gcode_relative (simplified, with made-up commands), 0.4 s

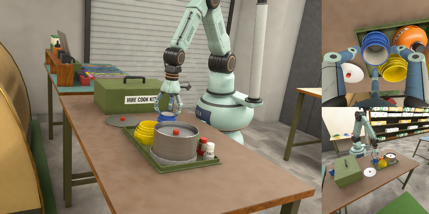R 375 160 108, 0 -1 -100, 62 78 -1, 77, tips 0 -47 147, 40 23 146, -41 23 147. Base. Camera 994 1250 490, -45 -85 -28, -89 44 9

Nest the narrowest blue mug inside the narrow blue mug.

G91 G1 X-10.1 Y-37.9 Z57.3 A0.0 B-0.1 C1.9 S84.1
M100 (middle) 0.9 -0.1 0.1
